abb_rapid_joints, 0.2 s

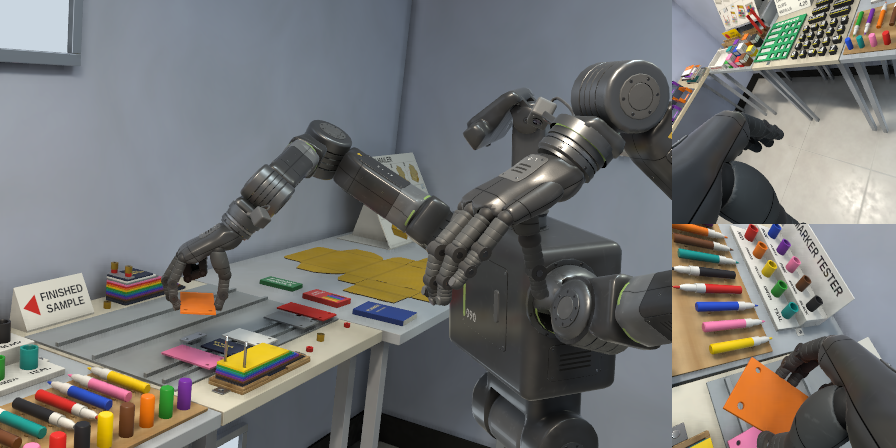R joints 131 38 -117 106 77 -68 78, 549 -162 135, 0 0 -100, 99 -14 0, 53, tips 15 12 125, 24 80 125, 6 80 125, -10 42 56, -22 41 51. L joints 19 112 24 88 110 -89 6, 382 495 354, 0 0 -100, -100 0 0, 96, tips 15 12 123, 21 -106 124, 4 -106 125, -13 -107 122, -28 -104 102. Torso joints 212. Base. Camera 788 1195 556, -32 -93 -19, -95 31 10
T_ROB_R: MoveAbsJ [130.8,38.1,-116.8,105.8,77.1,-67.7,78.1], vmax, fine, tool0;
T_ROB_R: g_MoveTo 53.3;
T_ROB_R: Set_thumb [15.3,12.0,124.6];
T_ROB_R: Set_index [23.9,80.2,125.3];
T_ROB_R: Set_middle [6.2,80.4,125.5];
T_ROB_R: Set_ring [-10.5,42.2,56.3];
T_ROB_R: Set_little [-21.9,41.5,51.5];
T_ROB_L: MoveAbsJ [19.5,112.0,24.0,87.5,110.1,-88.8,6.5], vmax, fine, tool0;
T_ROB_L: g_MoveTo 96.0;
T_ROB_L: Set_thumb [15.0,12.0,123.1];
T_ROB_L: Set_index [21.1,-105.6,124.2];
T_ROB_L: Set_middle [4.0,-106.2,125.3];
T_ROB_L: Set_ring [-12.6,-106.9,121.5];
T_ROB_L: Set_little [-28.2,-104.4,102.2];
Set_torso [212.2];
Set_base [0.0,0.0,0.0];

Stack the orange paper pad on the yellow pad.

T_ROB_R: MoveAbsJ [132.4,36.1,-116.9,109.6,77.1,-75.3,91.7], vmax, fine, tool0;
T_ROB_R: g_MoveTo 38.6;
T_ROB_R: Set_thumb [16.1,25.9,123.3];
T_ROB_R: Set_index [23.4,73.1,125.5];
T_ROB_R: Set_middle [6.1,73.2,124.3];
T_ROB_R: Set_ring [-10.7,42.4,56.1];
T_ROB_R: Set_little [-21.1,40.6,52.1];
T_ROB_L: MoveAbsJ [19.5,112.0,24.0,87.6,110.1,-88.8,6.5], vmax, fine, tool0;
